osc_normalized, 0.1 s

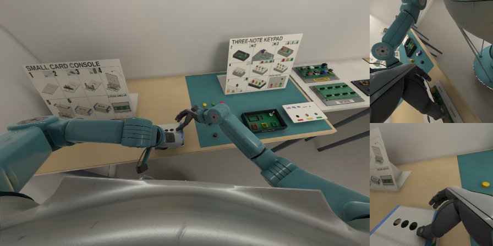R 426 53 70, -34 73 -60, 92 12 -37, 63, tips 16 7 124, 21 85 125, 4 86 125. L 292 79 115, 15 27 -95, -30 93 22, 55, tips 15 1 125, 15 -94 125, 6 -44 75. Base. Camera 118 3 601, 51 3 -86, 5 -100 0

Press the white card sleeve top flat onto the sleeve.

[0.000, 0.000, 0.000, 0.000, 0.000, 0.000, -0.32, 0.000, 0.000, 0.000, 0.000, 0.000, 0.000, 0.000, 0.000, 0.000, 0.008, -0.004, -0.055, 0.020, -0.076, -0.063, -0.14, 0.000, 0.000, 0.000, 0.000, 0.000, 0.000, 0.000, 0.000, 0.000, 0.000, 0.000, 0.000]
